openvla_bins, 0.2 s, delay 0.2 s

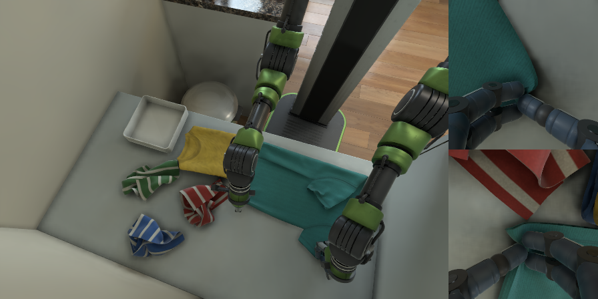R 51 162 811, 5 31 95, 9 -95 30, 0, tips 0 -5 139, 12 7 143, -12 8 143. L 303 334 730, 4 31 95, 10 94 -31, 0, tips 0 4 139, 12 -8 143, -12 -7 142. Base. Camera 831, -5 -37 -93

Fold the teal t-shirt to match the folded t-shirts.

128 126 129 128 128 128 0 128 132 125 128 125 126 128 125 126 128 126 130 128 128 128 0 128 123 125 128 133 126 128 133 126 128 128 128
